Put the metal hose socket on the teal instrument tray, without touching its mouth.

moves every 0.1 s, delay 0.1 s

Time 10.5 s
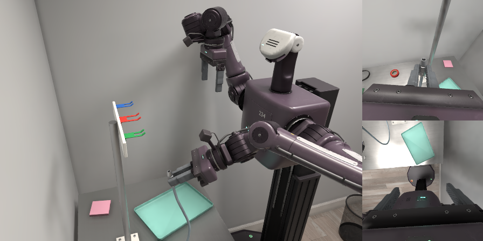C528 R525589478500600500469500595110e538549552 L491632403413549497497500600015e609601357

L498525506494503488500
L498530506492504486500
L500532505492504484500e472479508
L501531504493504484500e471480510
L501530504492504484500e469482511
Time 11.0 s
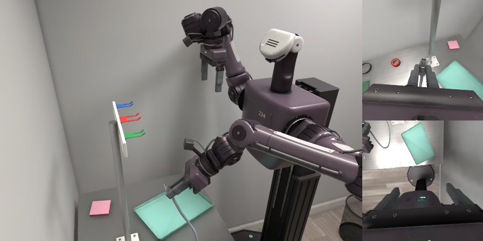C528 R525589478500600500469500595110e538550552 L490648405428570495505512599015e597592359

L501531505492504484500e465484514
L500532510493505484500e462486517
L500531517494506485500e459488520
L501531524495506485500e456490524
L501531530495506484500
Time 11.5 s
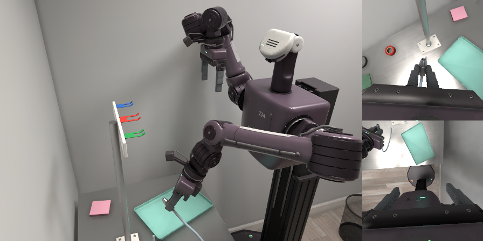C528 R525588478500600500469500595110e539550552 L489665411452587491520521596015e578584367

L502531534495507484500
L502531536496507485500
L503531537497507485500
L504531537496506484500
L505530538496506484500e460513547
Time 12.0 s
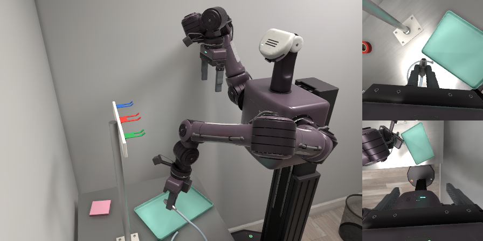C528 R525589478500600500469500595110e539549552 L490683429479597489538519590015e552584385

L506530540497506484500e465516549
L508530541498506484500e469521549
L510530540498506484500e474524550
L512528540498505485500
L513526540498504485500
